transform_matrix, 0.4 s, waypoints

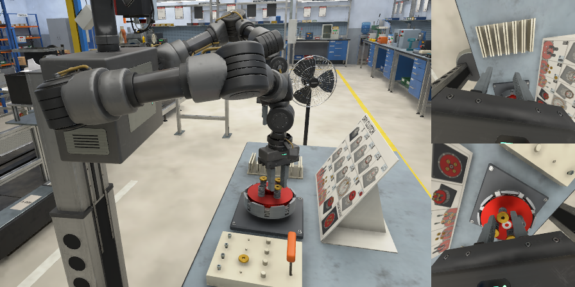R 536 -27 125, 0 0 -100, -83 -57 0, 33. L 520 277 222, 0 0 -100, 90 -43 0, 46. Base. Camera 493 -869 575, -15 92 -36, 99 15 -2
right matrix: 0.565 -0.825 0.001 0.536 -0.825 -0.565 0.001 -0.027 0.000 -0.001 -1.000 0.125; gripper: 0.033
left matrix: 0.430 0.903 0.000 0.520 0.903 -0.430 0.001 0.277 0.000 -0.001 -1.000 0.222; gripper: 0.046
base: 0.000 0.000 0.000

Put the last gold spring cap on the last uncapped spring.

right matrix: 0.565 -0.825 0.002 0.526 -0.825 -0.565 0.002 -0.056 -0.001 -0.003 -1.000 0.165; gripper: 0.034
